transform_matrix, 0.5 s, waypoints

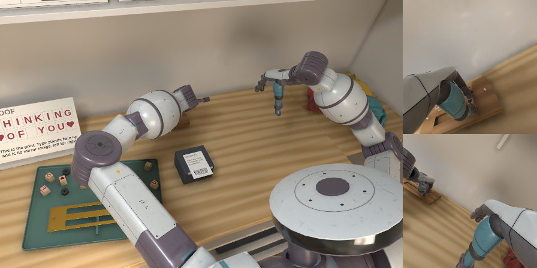R 720 -282 246, 0 0 -100, 100 0 0, 119, tips 21 -14 152, 30 130 154, 6 130 155. L 931 27 46, 8 0 -100, -99 -9 -8, 4, tips 22 -40 153, 24 -73 155, 9 -55 79. Base. Camera -13 418 1018, 60 -35 -72, -39 -91 12
right matrix: 0.000 1.000 0.000 0.720 1.000 0.000 -0.001 -0.282 -0.001 0.000 -1.000 0.246; gripper: 0.119; thumb: 0.021 -0.014 0.152; index: 0.030 0.130 0.154; middle: 0.006 0.130 0.155
left matrix: 0.091 -0.992 0.083 0.931 -0.996 -0.091 0.001 0.027 0.006 -0.082 -0.997 0.046; gripper: 0.004; thumb: 0.022 -0.040 0.153; index: 0.024 -0.073 0.155; middle: 0.009 -0.055 0.079
base: 0.000 0.000 0.000

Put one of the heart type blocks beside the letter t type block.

right matrix: 0.000 1.000 0.000 0.719 1.000 0.000 -0.001 -0.282 -0.001 0.000 -1.000 0.246
left matrix: 0.092 -0.995 0.045 0.932 -0.996 -0.092 -0.001 0.025 0.005 -0.045 -0.999 0.046; gripper: 0.000; thumb: 0.023 -0.055 0.148; index: 0.027 -0.059 0.150
